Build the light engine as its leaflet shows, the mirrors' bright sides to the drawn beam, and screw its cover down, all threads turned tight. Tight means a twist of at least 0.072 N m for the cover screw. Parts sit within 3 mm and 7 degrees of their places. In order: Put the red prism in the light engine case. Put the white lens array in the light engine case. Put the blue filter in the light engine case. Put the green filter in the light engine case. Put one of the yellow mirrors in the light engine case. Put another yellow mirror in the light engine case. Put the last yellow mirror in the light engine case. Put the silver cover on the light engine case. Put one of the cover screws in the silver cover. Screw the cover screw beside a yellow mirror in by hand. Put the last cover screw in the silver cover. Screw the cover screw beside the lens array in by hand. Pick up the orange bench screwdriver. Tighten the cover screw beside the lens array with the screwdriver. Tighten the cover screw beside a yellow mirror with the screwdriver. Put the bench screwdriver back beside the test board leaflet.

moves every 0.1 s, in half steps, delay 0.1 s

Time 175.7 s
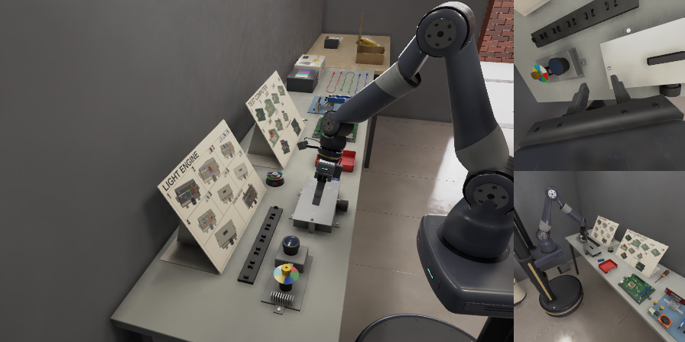C532 R541665467479595477525528593043e597542451

B497460500
B496456500
B496452499
B496448499
B496444500
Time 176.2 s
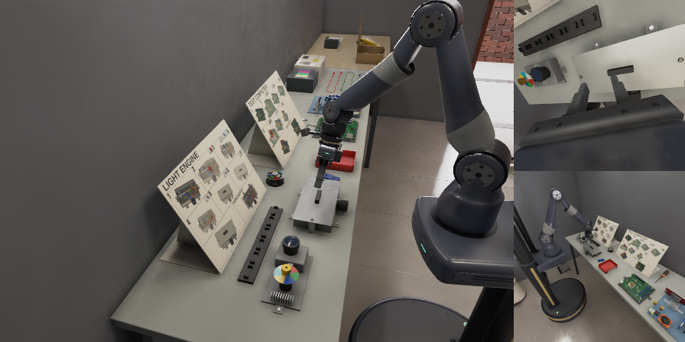C532 R545665490479595477525528593043e601542473

B495441500
B495439499
B495436499
B494432500
B494430500
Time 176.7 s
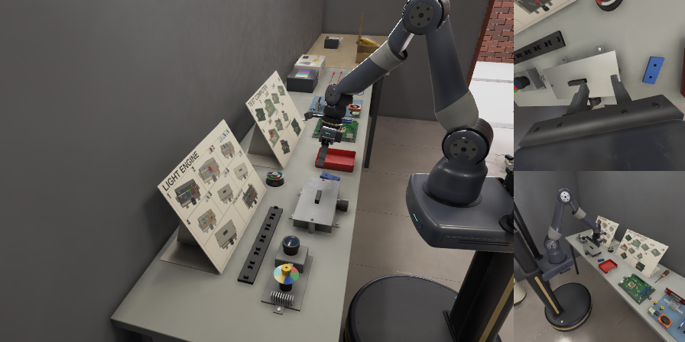C532 R551665522479595477525528593043e607542506

B494430499
B494429499
B494429499
B494427499
B494428499
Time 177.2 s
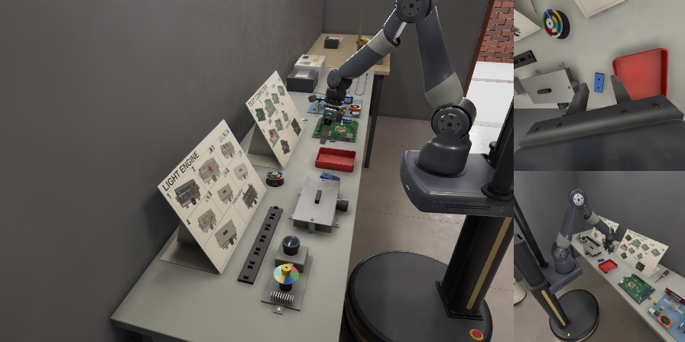C532 R559665561479595477526528593043e615542545

B494428499
B494427500
B495430500
B495430499
B494433499
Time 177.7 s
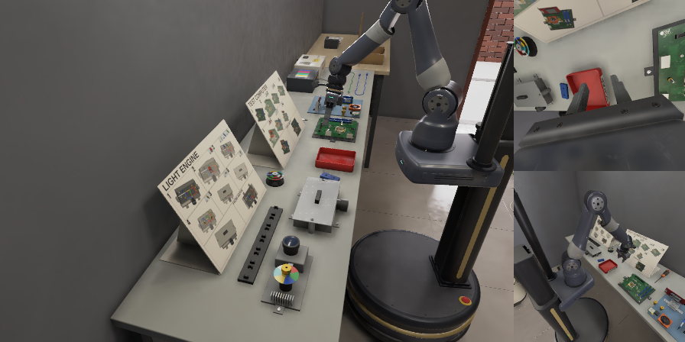C532 R567665601479595477526528593043e623542585

B494435499
R503498499 B495437499
B496440500
B495442500
B495446499
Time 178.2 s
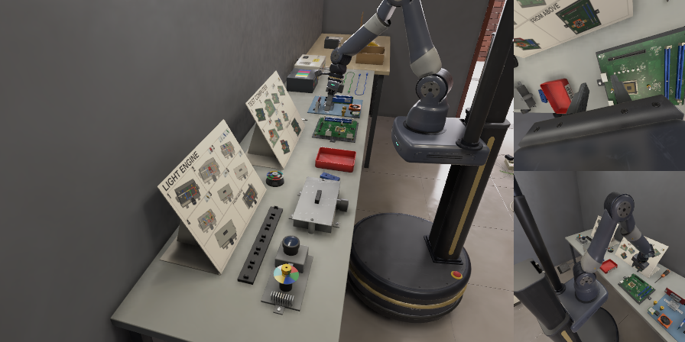C532 R575665637479595477526528592043e630542620

B496450499
B497454500
B497458500
B497463499
B497467499
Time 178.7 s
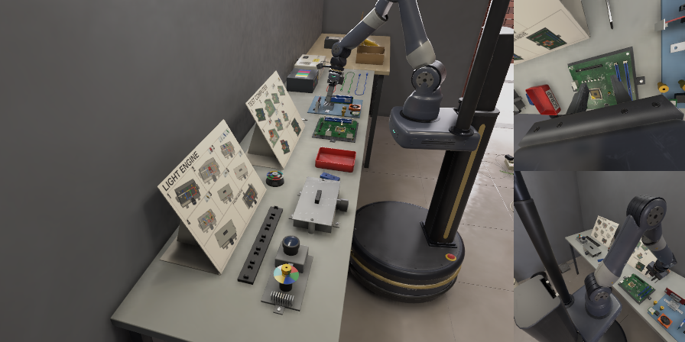C532 R581665666479595477526528592043e637542650

B497472500
B498477500
B499483500
B499488500
B499492500
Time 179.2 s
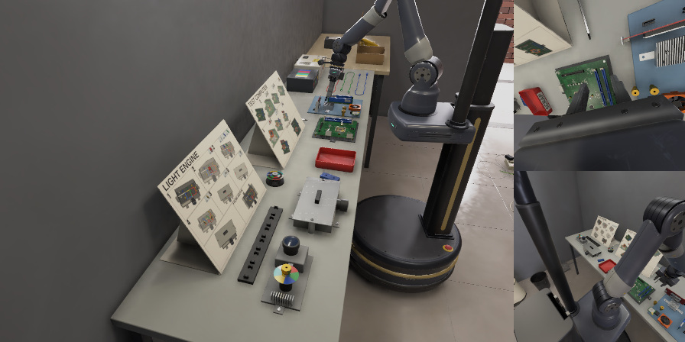C532 R583665678479595477526528592043e639542661

hold
hold
hold
hold
hold
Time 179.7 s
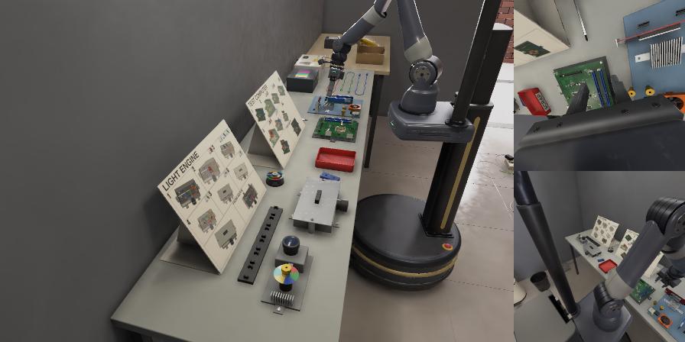C532 R584665680479595477526528592043e640542663

R493500501
R481500505
R464498509
R447498513500502500500
R426500518
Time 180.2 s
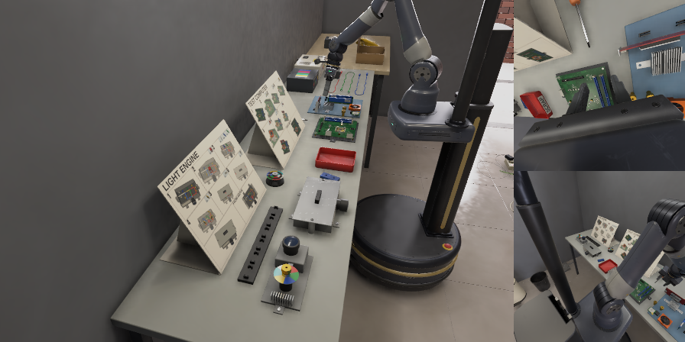C532 R576665682479595478527528592043e635545664

R409500522500502500500
R400498524500502500500
R394498527
R394498527500502500500
R396500527
